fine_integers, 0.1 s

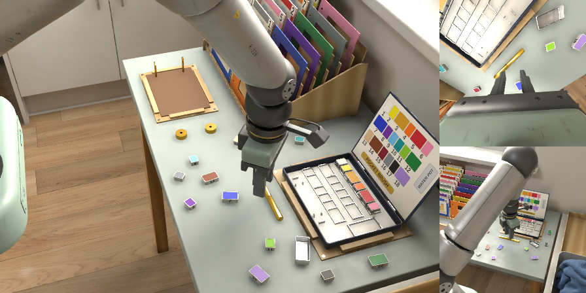R 536 -52 54, 1 0 -100, -65 -76 -1, 30. Base. Camera 265 -644 726, 23 71 -67, 95 -30 0
53557,-5189,5386,-29364,10950,-116,3044,0,0,0

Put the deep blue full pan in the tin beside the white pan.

50311,-3609,5195,-30252,8376,-37,3044,-20,0,0
